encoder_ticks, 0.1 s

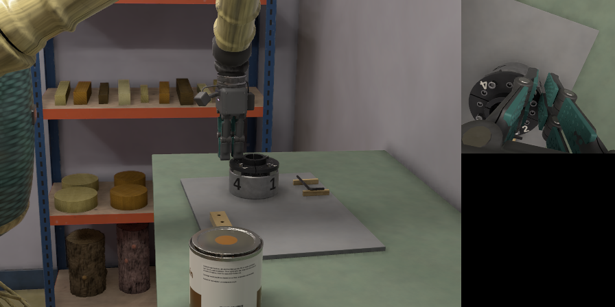R joints 122 10 54 110 115 54 82, 607 112 95, 0 0 -100, 0 100 0, 12. Torso joints 777. Base. Camera 300 -1291 517, 21 94 -29, 98 -21 2
3441,2157,2662,3304,3357,2665,2984,12,777,0,0,2048

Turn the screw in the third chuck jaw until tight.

3445,2152,2658,3303,3363,2661,3015,13,777,0,0,2048
